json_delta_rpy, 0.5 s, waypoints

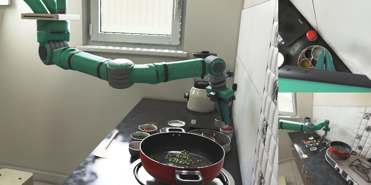R 884 28 134, 27 22 -94, 66 -75 1, 6. Camera 808 -1299 579, -23 94 -25, 97 25 3

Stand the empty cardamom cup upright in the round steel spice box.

{"arm": {"position": {"x": 1.3, "y": 5.3, "z": -34.0}, "rotation": {"roll": 0.6, "pitch": -0.3, "yaw": -0.1}, "grip": 0.00}}
